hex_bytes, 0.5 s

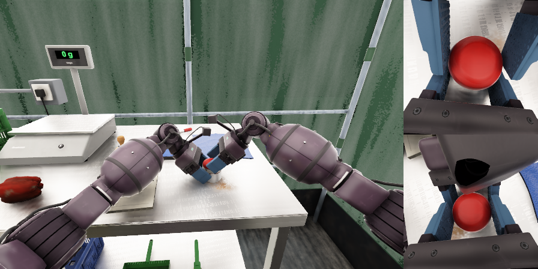R 37 302 496, -70 72 4, 6 0 100, 60. L 14 343 499, 72 69 -9, -12 0 -99, 61. Camera 365, 0 39 92, 100 0 0

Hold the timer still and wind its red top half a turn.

7FE7F37FC4F57F8B2572F801800801800800800678
